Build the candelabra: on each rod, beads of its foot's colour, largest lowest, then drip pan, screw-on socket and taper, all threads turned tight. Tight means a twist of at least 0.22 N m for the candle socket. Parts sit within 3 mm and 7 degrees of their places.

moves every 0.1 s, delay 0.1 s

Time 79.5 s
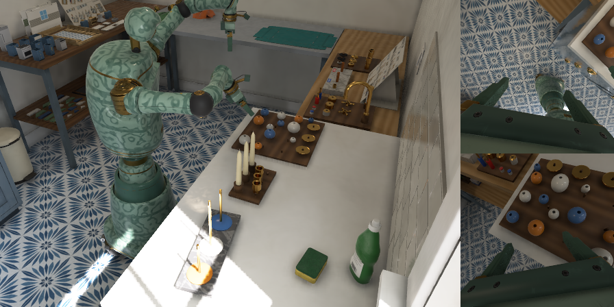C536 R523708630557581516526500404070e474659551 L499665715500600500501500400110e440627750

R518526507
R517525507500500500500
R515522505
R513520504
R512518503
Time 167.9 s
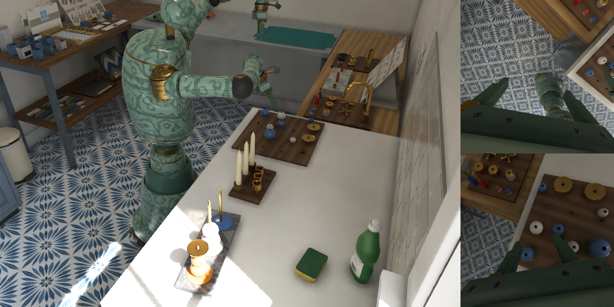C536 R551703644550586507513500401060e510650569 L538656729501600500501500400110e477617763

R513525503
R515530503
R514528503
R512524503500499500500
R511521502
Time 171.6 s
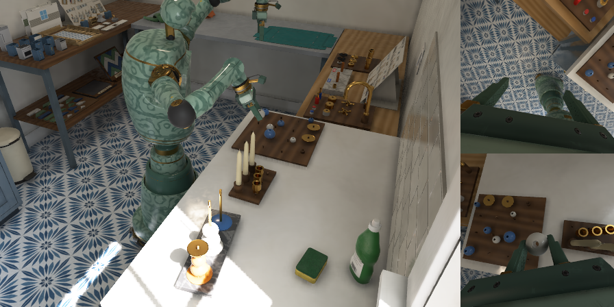C536 R528680567550586496491500400040e455649515 L538656729501600500501500400110e477617763

R478484452500504500500
R478486452499504501500
R478488451499505501500
R477491450499505500500e464519499
R477494450499504500500e467521501 Le500501500
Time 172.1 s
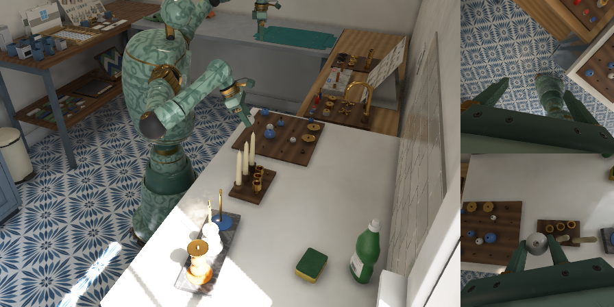C536 R516673541550586492483500401040e433658512 L538656729501600500501500400110e477617763

R477496449500504500500e471519504
R477498449500505500500
R476499449499505501500
R476499450499504501500
R477500449499504500500e480508506
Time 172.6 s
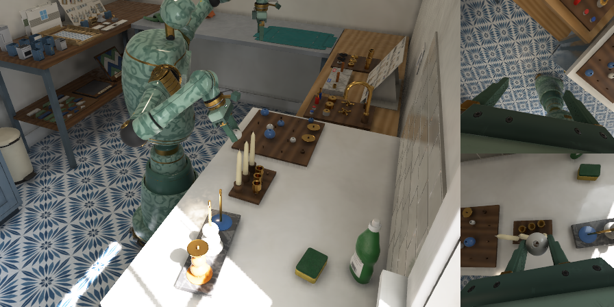C536 R504672514549587489476501403040e418666514 L538656729501600500501500400110e477617763

R476500449499505500500e484506505
R476500449499505500500e485504505
R476500450499504501500e490500503
R476499449499504501500
R476500449499505500500
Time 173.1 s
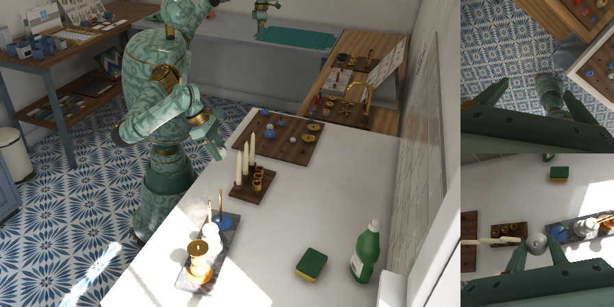C536 R491672487548587485469501405040e410667516 L538656729501600500501500400110e477617763

R477500449499505500500
R476500449499505500500e502494499
R476499451499504500500e506494496
R478500454499504501500e510492496
R480500458499504501500e510490496 Le500500500
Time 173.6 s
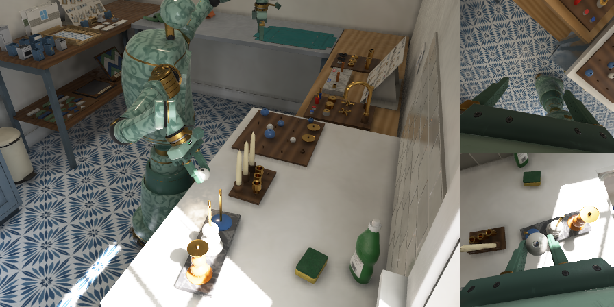C536 R479672460547587482462501407040e412664516 L538656729501600500501500400110e477617763

R485499469499503500500
R490500480
R495500489
hold
R499499499500501500500
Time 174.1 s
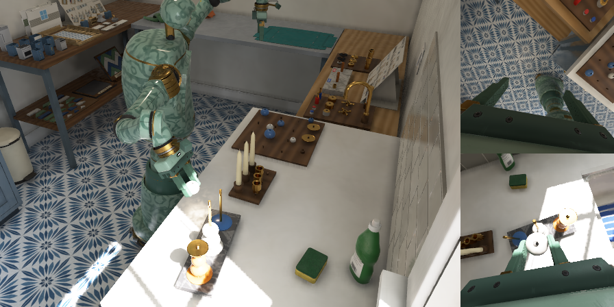C536 R475672451546586480460500408040e415661515 L538656729501600500501500400110e477617763

hold
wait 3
R500499501
hold
hold
hold
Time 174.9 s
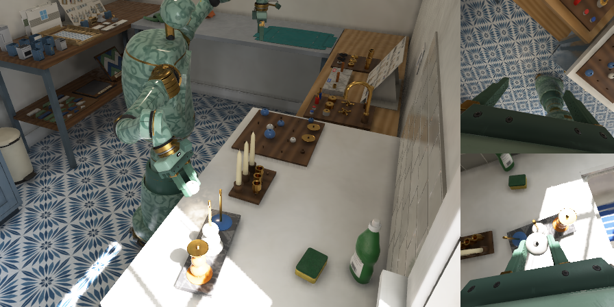C536 R475672451546586480459500409040e415661515 L538656729501600500501500400110e477617763

R508501497
R517502493
R524502490
R525502489
R518502492
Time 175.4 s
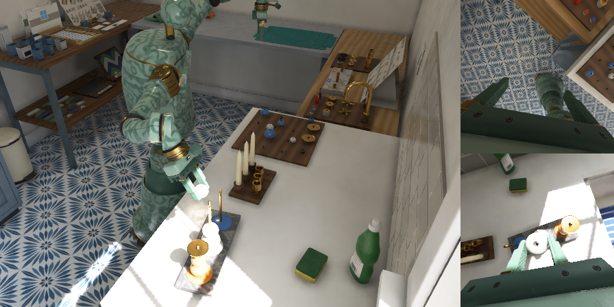C536 R484673447546587480459501409040e424658513 L538656729501600500501500400110e477617763

R510503496
R504504498
R501504499
R500505500
R500505501
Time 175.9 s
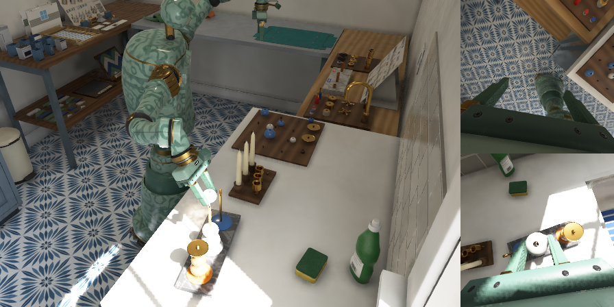C536 R487676446546587480459500409040e426658512 L538656729501600500501500400110e477617763

R499503500
hold
hold
hold
R500508501
R500519501
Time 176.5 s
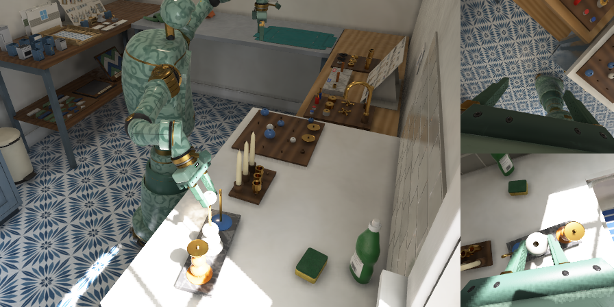C536 R487677446546586480459500409040e424659512 L538656729501600500501500400110e477617763

R499530500e491513502 Le500500500
R499537500e489516504
R499536501e490514503
R499531501e493510502
R500521501e496508502
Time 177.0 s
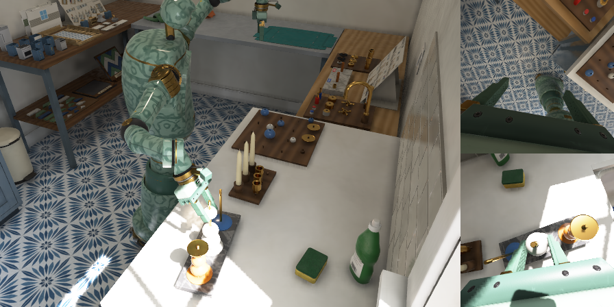C536 R487695445546587480459500409040e420665514 L538656729501600500501500400110e477617763

R499512501500500500515
R499505501
hold
hold
hold
